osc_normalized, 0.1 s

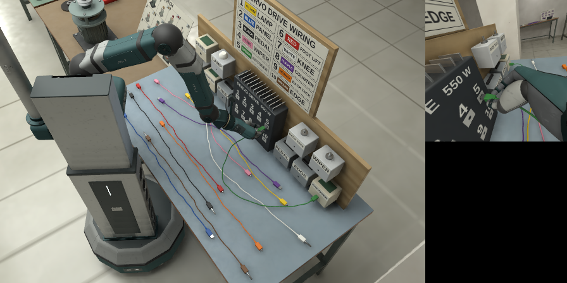R -4 -633 956, 46 -66 -59, -84 -53 -6, 4, tips 16 33 124, 16 60 126, 6 45 63. Base. Camera -945 -398 2158, 59 -3 -80, -4 -100 0

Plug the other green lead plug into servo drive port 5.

[0.006, -0.014, -0.002, 0.000, 0.000, 0.000, 1.00, 0.000, 0.000, 0.000, 0.000, 0.000, 0.000, 0.000, 0.000, 0.000, 0.000, 0.000, 0.000]
